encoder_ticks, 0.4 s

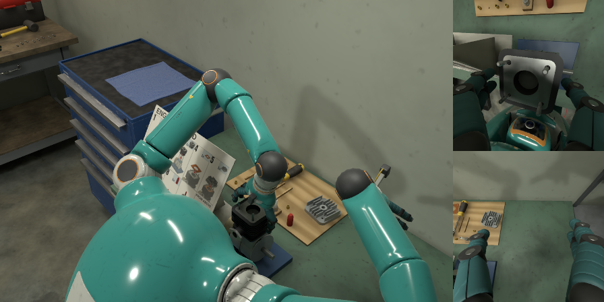R joints 32 123 30 131 -83 67 -30, 463 -252 306, 70 6 -72, 8 -100 0, 126, tips 0 -75 146, 12 74 147, -12 74 147. L joints 151 35 -86 117 -58 92 20, 304 9 189, 10 32 -94, 4 -95 -31, 109, tips 0 64 145, 12 -62 147, -12 -62 147. Torso joints 382. Base. Camera -290 -567 1017, 52 61 -60, 76 -65 0
2411,3443,2384,3539,1105,2808,1712,126,0,-75,146,12,74,147,-12,74,147,3768,2447,1070,3382,1391,3096,2272,109,0,64,145,12,-62,147,-12,-62,147,382,0,0,2048

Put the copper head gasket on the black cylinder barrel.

2410,3445,2384,3538,1106,2806,1712,126,0,-75,146,12,74,147,-12,74,147,3799,2529,1125,3306,1445,3209,2176,85,0,51,145,12,-51,146,-12,-51,147,382,0,0,2048
